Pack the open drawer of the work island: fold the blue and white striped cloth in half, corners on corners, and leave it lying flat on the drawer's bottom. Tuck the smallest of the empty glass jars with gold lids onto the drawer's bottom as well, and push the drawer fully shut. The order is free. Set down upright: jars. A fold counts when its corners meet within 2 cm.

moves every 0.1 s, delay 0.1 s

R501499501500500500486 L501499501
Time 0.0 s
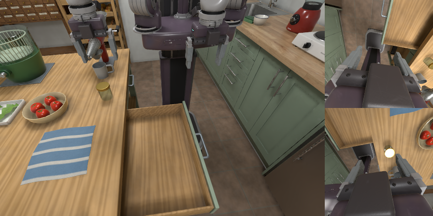C546 R446563372500600500401500487094e471456415 L535569368501600501401501488094e558463413

R499503503
R495510507499500500500
R489521513498500499500
R483530518497499499500
R480535522497499500500
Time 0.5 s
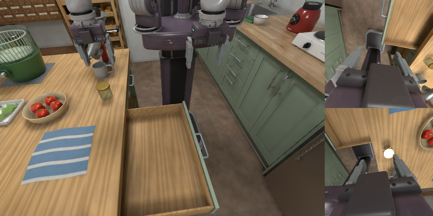C546 R444567374501600499401501487080e468457413 L535569368501600501401501488094e558463413

R479537524497499500500
R480536523497500501500
R481534521497500501500
R485528517497499501500
R489519512
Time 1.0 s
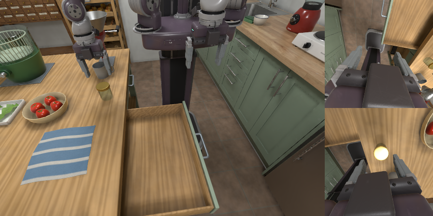C546 R432588385502600493401501485080e453466408 L535569368501600501401501488094e558463413

R495510508
hold
hold
hold
hold
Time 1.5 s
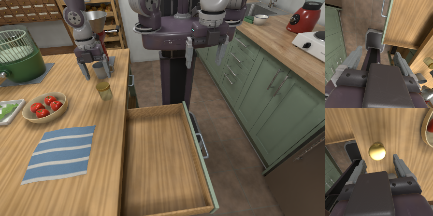C546 R429592388502600492401500485080e448470408 L535569368501600501401501488094e558463413

R500499501
R501501500
R502509495
R504518490500499500500
R504525488500498500500
R503528489499498501500
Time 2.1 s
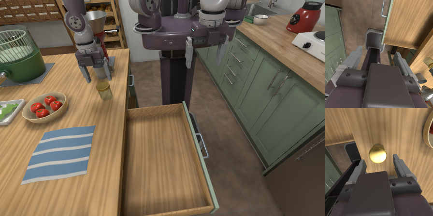C546 R430596386502600492401501484080e446473405 L535569369501600501401501488094e558463413

R502528494499499501500
R502526498
R502522500
R501517501
R501509501
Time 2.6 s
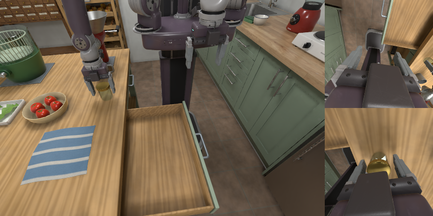C546 R431610382502600492402500482080e443486399 L535569368501600501401501488094e558463413

hold
hold
hold
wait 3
R501498501
hold
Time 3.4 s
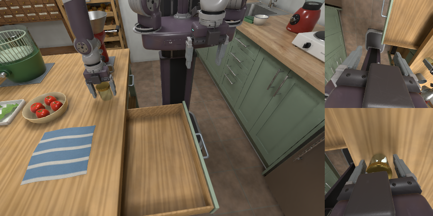C546 R431613382501600491402500482080e443489399 L535569368501600501401501488094e558463413

hold
R501499501500500500471
hold
hold
hold
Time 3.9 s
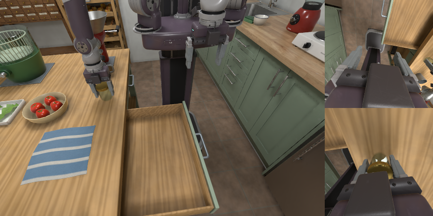C546 R431613382501600491402500482060e443488399 L535569368501600501401501488094e558463413

hold
R502490500
R504476497
R511472486
R522478472
R531487459501499500500
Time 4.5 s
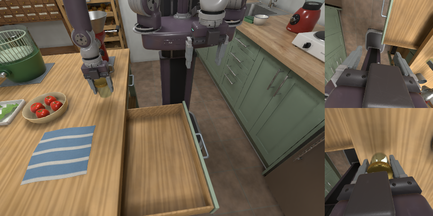C546 R434604378501600492402500483060e445481398 L535569369501600501401501488094e558463413

R535494451
R537499447
R538499447
R538498447499499500500
R538498447499499501500
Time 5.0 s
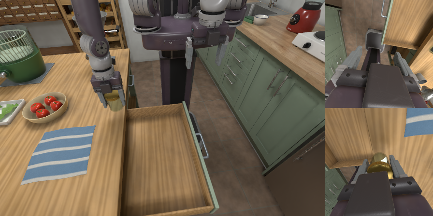C546 R453603354501600493402499482060e459480380 L535569368501600501401501488094e558463413

R538501447
R539505447
R538511449499501500500
R535516452
R533522455498502499500
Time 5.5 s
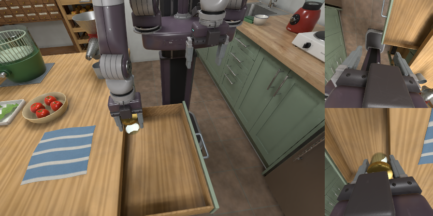C546 R474606328499600493402498482060e475488368 L535569368501600501401501488094e558463413

R532526456498502499500
R532529458498503499500
R531530458498503499500
R529530462
R526530466499502499500
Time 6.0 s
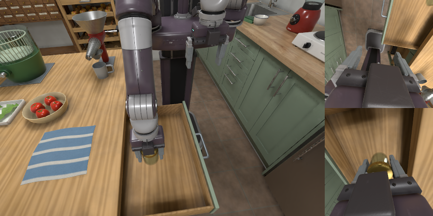C546 R491621306500600492401499486060e486509358 L535569368501600501401501488094e558463413

R520531474
R513530482498501499500
R508529490498501499500
R504528496
R502521499
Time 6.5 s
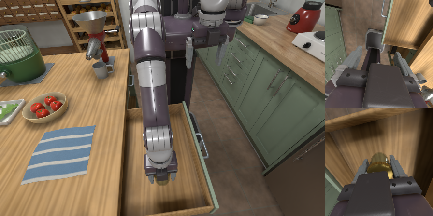C546 R499637296501600492401500488060e491535355 L535569368501600501401501488094e558463413

R501509500
hold
hold
hold
R500501501
R500503501
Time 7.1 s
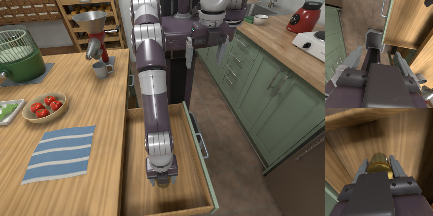C546 R499641296501600491401500488060e491542355 L535569368501600501401501488094e558463413

R500504501
R500503501
R500498502
hold
hold
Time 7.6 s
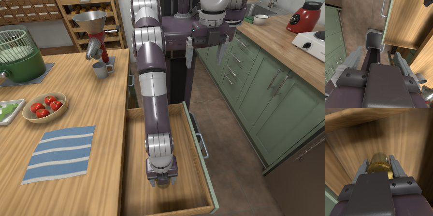C546 R499643295501600491401500488060e491544356 L535569369501600501401501488094e558463413

hold
R501498501
hold
hold
R500499501500500500516
hold
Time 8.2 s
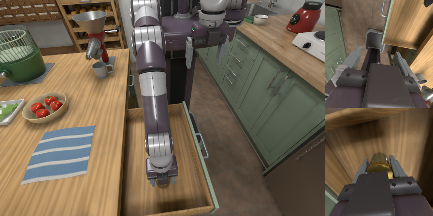C546 R499642296501600491401500488063e491543356 L535569368501600501401501488094e558463413

hold
R501490502
R501478502
R500463501
R497453503501502501500
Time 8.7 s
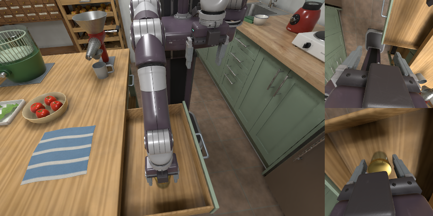C546 R499637296501600491401500488076e491538355 L535569368501600501401501488094e558463413

R488450508502507500500
R477454515503513500500
R465465522504519499500
R457476527505523499500
R453484530505525499500
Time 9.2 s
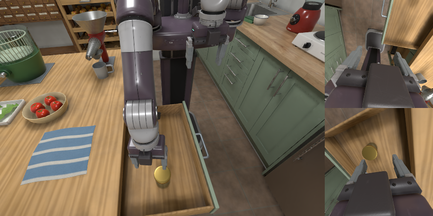C546 R488616302500600494400501510076e486514356 L535569368501600501401501488094e558463413

R452488531504524500500
R451491532503522500500
R450493532502520500500
R450495532502519500500
R449497532501517501500
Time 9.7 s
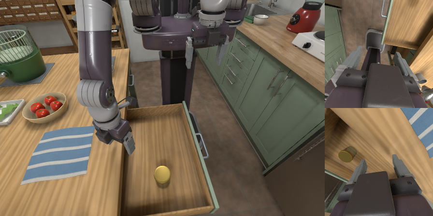C546 R462611316501600499412501547076e471502361 L535569368501600501401501488094e558463413

R450498531501516501500
R450498531501516501500
R453498531501516500500
R456498528500514501500
R465498523500511501500
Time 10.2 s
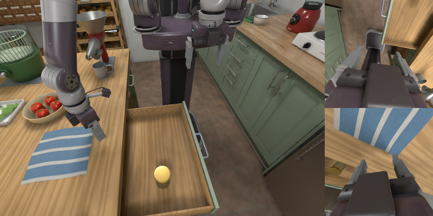C546 R438610329501600500427500568076e454498368 L535569368501600501401501488094e558463413

R476498516500508501500
R488499509
R496499504
hold
hold
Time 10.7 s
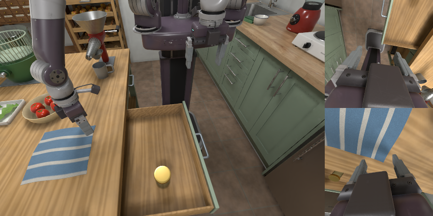C546 R426610335500600500436500577076e447497372 L535569368501600501401501488094e558463413

R501499501500500500460
R500505503502497499460
R500514506504492497468
R500520508505489496500
R500520508504488497500
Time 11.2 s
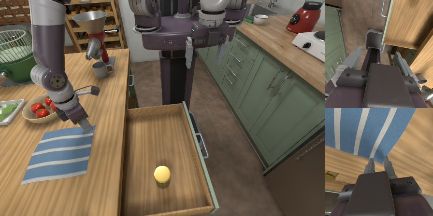C546 R426614336502600504430499572030e446500371 L535569368501600501401501488094e558463413

R501515506503491498500
R501508504
hold
R502505503
R502504503
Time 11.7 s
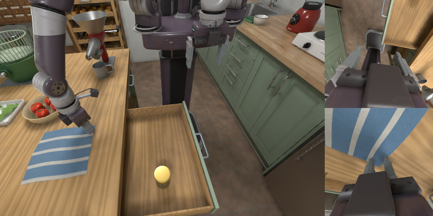C546 R426618337504600506423499564030e444506370 L535569369501600501401501488094e558463413

R502503503
hold
hold
R503503505
R508503511
R514502519
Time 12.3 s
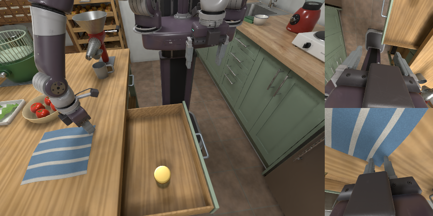C546 R426618338504600507424499564030e444505370 L535569368501600501401501488094e558463413

R520502526
R523501529
R524501530
R523500529
R523500529
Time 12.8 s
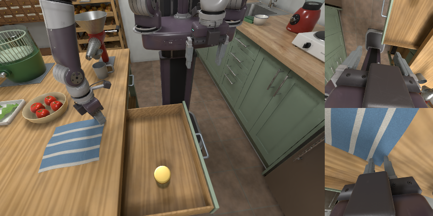C546 R434618350504600507423499564030e446499373 L535569368501600501401501488094e558463413

R522500528
R522500528
R521500526
R517500522
R512500515
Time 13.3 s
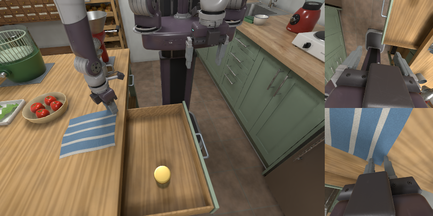C546 R444618363504600507423498564030e449494375 L535569368501600501401501488094e558463413

R507500508
hold
R502500503
hold
R501496502 L499500502500501500460
R500485502 L491503502499504501460
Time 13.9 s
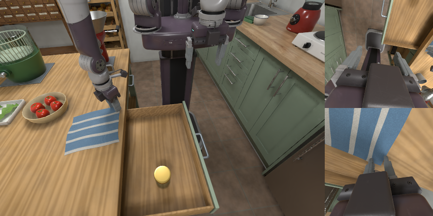C546 R446618366504600507423498564030e450493376 L535569368501600501401501488094e558463413

R494475499500503501500 L480507503499507501460
R480475495499508501500 L466512505498512501478
R465482491499512501500 L454517506497516502500
R453490488498516502500 L445520506497519503500
R446496486498518502500 L441521506497520503500
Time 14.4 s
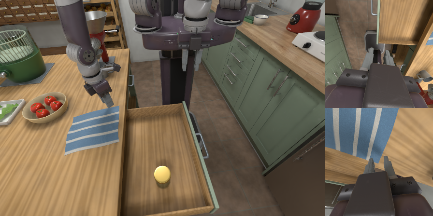C546 R438608364504600506430498572030e448486381 L521574369499600498400499505032e550467410

R444499486498519503500 L440521507496521504500
R446499486498519503500 L441521507496521504500
R450498487498518503500 L442521507496521504500
R456499490498515503500 L442521507496521504500
R468499493498511503500 L441521505496521504500
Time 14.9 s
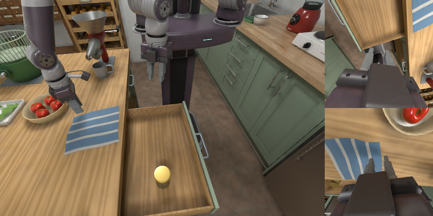C546 R413608356502600502455499589030e436493384 L493584371494600494407497537032e532480408

R481499495499507502500 L441522503496521504500
R493499498 L442523499496521504500
L443524496495522504500
L444524493495521503500
L448523491495519503500
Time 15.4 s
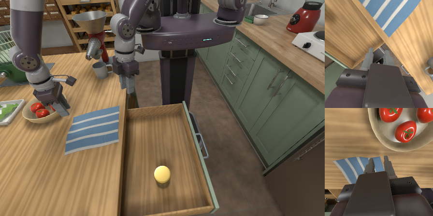C546 R401608352500600500468500595030e432497384 L460598370486599491430497572032e516500406

L458519491495516503500
L472513492496511503500
L487506496
L497501499
hold
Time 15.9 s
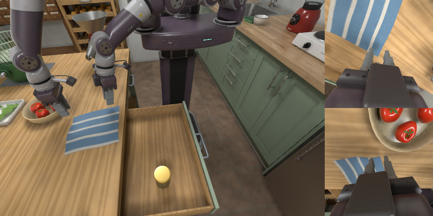C546 R401608352500600500468500595030e432497384 L442607365482598489449500586032e508525405

hold
hold
hold
L502498502
L503498502
hold
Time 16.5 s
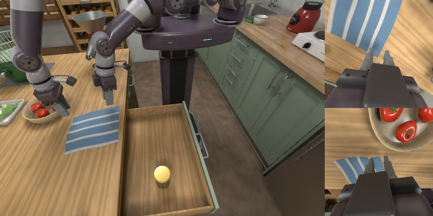C546 R401608352500600500468500595030e432497384 L441607365481597488449500586032e508525405

hold
R503505501500498500500 L504506502
R505512502500497500500 L506513503500500499500
R507516502500496500500 L507518503
R508515502499496500500 L507518503
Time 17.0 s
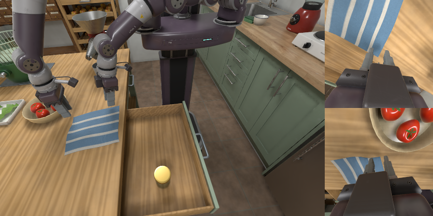C546 R402610352500600501466499594030e432499383 L442610365481598488449500586032e508525405

R507514502499497500500 L507517503
R506512502500497500500 L506513503501500500500
R504507501 L505508503
L502502501500500500500
L501499501
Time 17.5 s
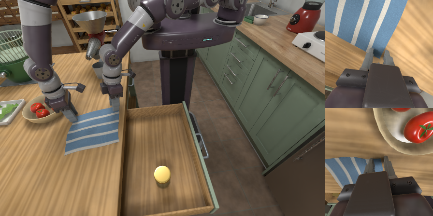C546 R404617352500600500460500592030e431503382 L445618366482598490449500586032e508529405

hold
hold
hold
R501499501 L501500501
R501501501 L501501501
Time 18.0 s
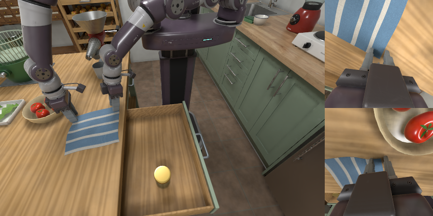C546 R404617352500600500460500592030e432503381 L445618366482598489449500586032e508529405

R501502502 L501502501
R501502501 L501502501
R501502501 L501502501
L501503501
hold
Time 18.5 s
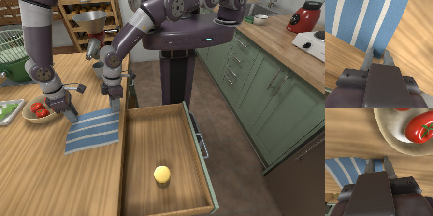C546 R404618352500600500460500592030e431503381 L445619366482598489449500586032e508531405

hold
R501502501500500500492 L501503501500500500492
hold
R501502502501500500492 L501503501501500500492
hold
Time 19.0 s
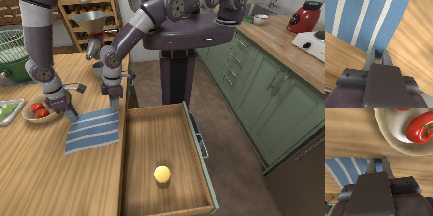C546 R404618352500600499460501592015e431503381 L445619366482598489449501586016e508531405

R501502502501500500494 L501502502500500500493
hold
R501502502500500500497 L501503502500500500496
hold
R501501502500500500497 L501503502501500500497
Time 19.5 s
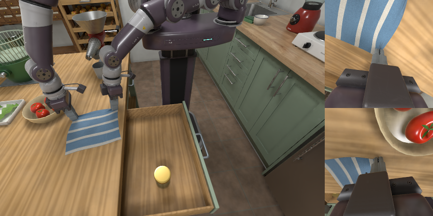C546 R404618352500600499460500592002e431503381 L444619366482598489449501586002e508532405

hold
R501502502
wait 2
R501489501 L502489502500501500500
R502475501 L502475501499501500500
R502461499 L501461500499501501500
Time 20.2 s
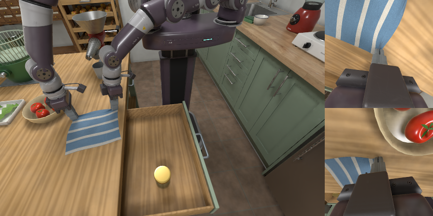C546 R404618352500600499460500592002e432502382 L445619366483598489449500586002e508530405

R504455500 L503455500499502501500
R507453500501501500500 L507452499499503500500
R510453499501502500500 L510452498499503499500
R515454499500503500500 L517454496499503498500
R521455501500504499500 L523455495499504498500
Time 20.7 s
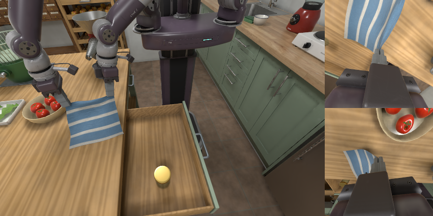C546 R407595352499600500461500592002e439486387 L446596365481597488453502588002e511511406

R528457502500505499500 L530458495500505497500
R533460502501506499500 L534461494500506496500
R537467501501507500500 L539468492500507496500
R541475500500508500500 L543475491500508495500
R544485501500508499500 L546485490500508494500
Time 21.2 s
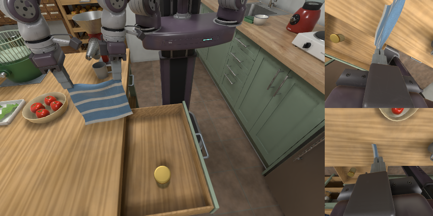C546 R421575352499600500470500595002e452471394 L461575362484598489462504592002e522490406

R546492502500509499500 L547493489500508494500
R546498501500509499500 L547499489501508494500
R547500501500509499500 L547502489502509494500
R547502501500509499500 L547503489502509494500
R547503501500508500500 L547504489502509495500
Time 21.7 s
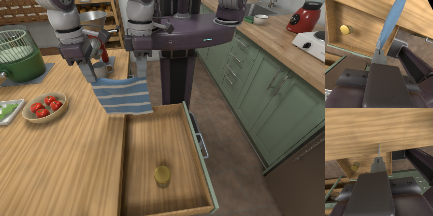C546 R444571354499600500485500599002e465464398 L485571357492599493476505597002e533481404

R546505501500508500500 L546507489502508495500
R545509501500508499500 L545511490502508495500
R540519501500508499500 L540519491502507496500
R533529501499507499500 L533528492502506497500
R523537501 L523538495502504498500
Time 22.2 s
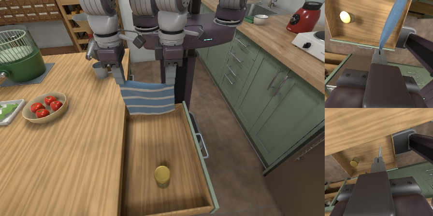C546 R467576355499600501500499600002e475464396 L508577352498600498491502600002e542479399

R514541501499502499500 L513541497501503499500
R506538502500502500500 L506538500
R502531502 L502530500
R502518502 L501517501
L501505502
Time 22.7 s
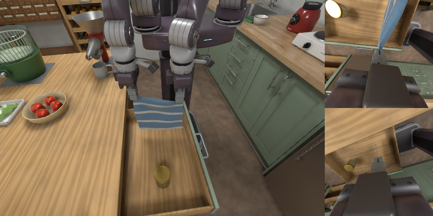C546 R473595355500600501504499600002e476474383 L514596350500600501496499600002e541489392

hold
hold
hold
hold
hold
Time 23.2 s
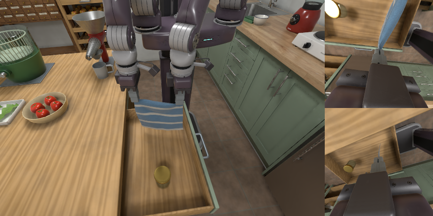C546 R473596355500600500504500600002e476475382 L514597351500600500496500600002e541490391

hold
hold
R500508496 L501508496
R499517491 L500517490
R498522487 L499522486
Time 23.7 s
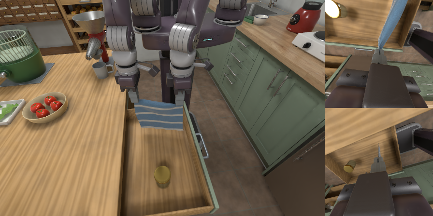C546 R473598354500600500504500600002e476476381 L514598350500600500496500600002e541491391

R498522486 L498521485
R498521485499500500500 L498521485
R498520484 L498520484498500500500
R498519482 L498520482498500501500
R498519481 L498520480
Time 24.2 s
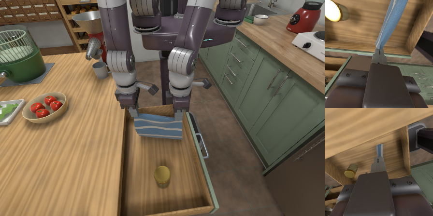C546 R472610346500600501504499600002e475488372 L513610342500600500496500600002e539503384

R497520480 L498520479498500501500
R497520480 L498520480
R497519480 L498519480498500501500
R498518481 L498519480
R498516483 L498516482
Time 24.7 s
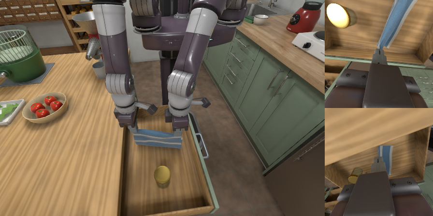C546 R471620335500600501504499600002e474500364 L512621331499600499495501600002e539519378

R499514486 L499513486
R499507492 L500507492498500501500
hold
hold
hold
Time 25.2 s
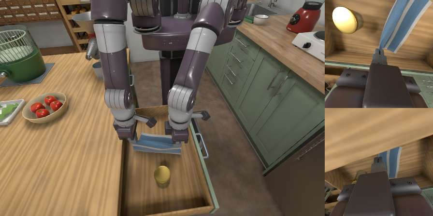C546 R470627329500600500504500600002e473507361 L512627324498600497495503600002e539529376

R501499501
hold
hold
hold
R504505512500501500500 L503505510501502499500
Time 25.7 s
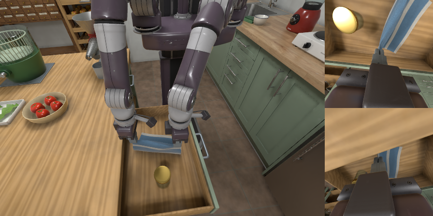C546 R470626329500600500504500600002e473507361 L512627324498600497495503600002e539529376

R507511522500503500500 L506512518502503499500
R508516528501504500500 L508517523502504499500
R508518527502503500500 L508518522501503499500
R507519525503502500500 L507519521501502499500
R505518521503502500500 L506518519
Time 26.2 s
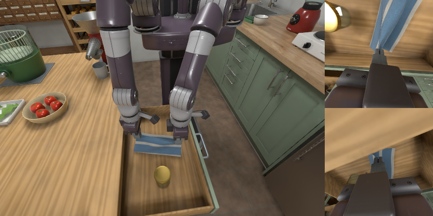C546 R473633339500600502508498600002e474510361 L514634332500600499500501600002e539528377

R503518520503501500500 L505518517500501500500
R503518518504501499500 L505518517500501500500
R503517516504500499500 L505518516
R502516515504500500500 L504516514
R501510510 L503510509
